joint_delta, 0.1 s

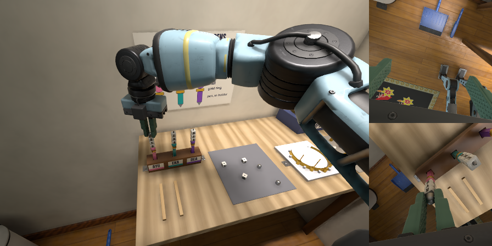R joints 144 7 -111 66 118 -85 83, 593 -35 169, -1 0 -100, -50 -87 1, 13. L joints -1 125 43 98 119 -89 30, 489 381 245, 0 0 -100, 0 -100 0, 110. Torso joints 328. Base. Head -18 36. Camera 222 -27 464, 77 -25 -59, -31 -95 0

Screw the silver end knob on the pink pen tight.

R519490460501534522780494 L499500500500500501500500 T501
